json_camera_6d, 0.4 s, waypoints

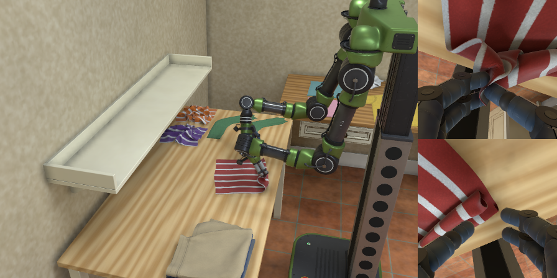R 236 42 2062, 38 80 47, 50 -60 62, 28, tips 0 -23 146, 12 22 147, -12 22 147. L 260 156 1887, 50 75 44, -6 -47 88, 0, tips 0 5 142, 12 -6 144, -12 -5 144. Base. Camera 1182, -2 -86 -51
{"right": {"position": [0.236, 0.042, 2.062], "rotation": [-0.776, 0.002, 0.631, 0.503, -0.601, 0.621], "gripper": 0.028, "thumb": [0.000, -0.023, 0.146], "index": [0.012, 0.022, 0.147], "middle": [-0.012, 0.022, 0.147]}, "left": {"position": [0.260, 0.156, 1.887], "rotation": [-0.866, 0.463, 0.191, -0.059, -0.473, 0.879], "gripper": 0.000, "thumb": [0.000, 0.005, 0.142], "index": [0.012, -0.006, 0.144], "middle": [-0.012, -0.005, 0.144]}, "base": [0.000, 0.000, 0.000]}

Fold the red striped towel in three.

{"right": {"position": [0.221, 0.019, 2.060], "rotation": [-0.760, -0.094, 0.643, 0.574, -0.560, 0.598], "gripper": 0.050, "thumb": [0.000, -0.034, 0.146], "index": [0.012, 0.033, 0.147], "middle": [-0.012, 0.033, 0.146]}, "left": {"position": [0.253, 0.168, 1.894], "rotation": [-0.762, 0.613, 0.209, -0.097, -0.427, 0.899], "gripper": 0.000, "thumb": [0.000, -0.011, 0.133], "index": [0.012, 0.008, 0.138], "middle": [-0.012, 0.008, 0.138]}, "base": [0.000, 0.000, 0.000]}
